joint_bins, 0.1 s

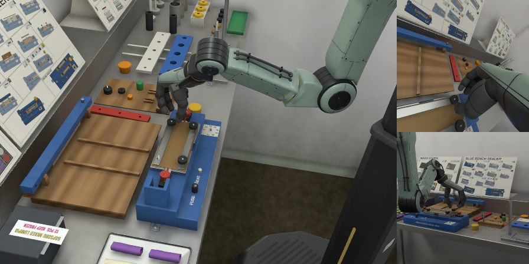R joints -61 1 115 -32 -96 53, 383 337 115, 0 0 -100, 100 -3 0, 33, tips 20 30 148, 31 82 150, 8 82 149, -14 48 80. Torso joints 798. Base. Camera -379 912 855, 57 -50 -65, -63 -77 4

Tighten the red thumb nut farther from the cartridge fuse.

132 124 132 135 136 114 73 128 128 128 128 128 128 128 128 128 128 128 128 128 128 128 128
